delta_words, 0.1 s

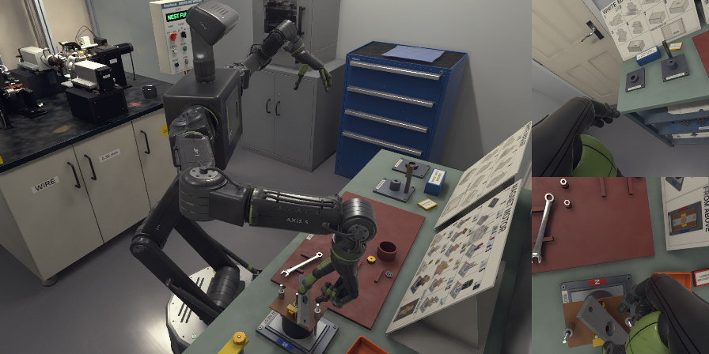R 93 644 546, -70 70 -10, 69 71 16, 24, tips 15 20 124, 15 74 125, 6 44 74, -10 40 66, -21 39 60. L 166 469 1375, 0 100 0, -99 0 15, 96, tips 15 12 123, 21 -106 124, 4 -106 125, -13 -107 122, -28 -104 102. Base. Camera 775, -1 53 85, 100 1 0

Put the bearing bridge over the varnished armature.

R left 2 down 2 tipaway 0t500500500i500500500m500500500r499500500l500500500 L right 0t500500500 B500500500
